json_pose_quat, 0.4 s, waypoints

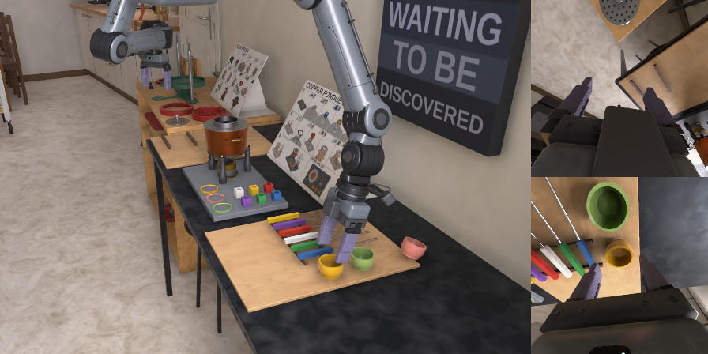R 35 -692 75, -24 6 -97, -20 -98 -1, 68. L 100 430 196, 0 0 -100, 50 -87 0, 94. Base. Camera -572 -1331 633, 51 76 -41, 83 -56 1
{"right": {"position": [0.035, -0.692, 0.075], "rotation": [0.016, -0.987, 0.098, 0.124], "gripper": 0.068}, "left": {"position": [0.100, 0.430, 0.196], "rotation": [0.000, 0.966, 0.258, 0.000], "gripper": 0.094}, "base": [0.000, 0.000, 0.000]}

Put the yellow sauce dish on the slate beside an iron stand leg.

{"right": {"position": [0.035, -0.693, 0.041], "rotation": [0.012, -0.987, 0.099, 0.123]}}
